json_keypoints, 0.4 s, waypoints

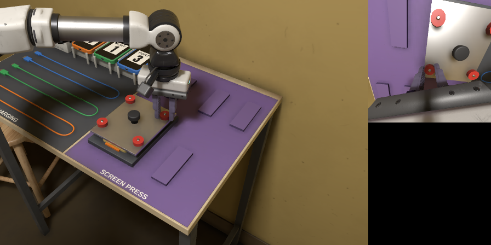R 748 -31 901, 0 1 -100, -29 96 0, 24. Base. Camera 217 -361 1471, 64 33 -69, 48 -88 3
{"arm": {"points": [747.9, -32.0, 1021.0, 754.4, -52.6, 900.9, 741.4, -10.1, 901.2]}, "base": [0.0, 0.0, 0.000]}

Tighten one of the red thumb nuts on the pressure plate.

{"arm": {"points": [748.1, -32.3, 1021.5, 756.3, -59.3, 901.3, 740.1, -4.1, 901.6]}, "base": [-0.5, 0.0, 0.000]}
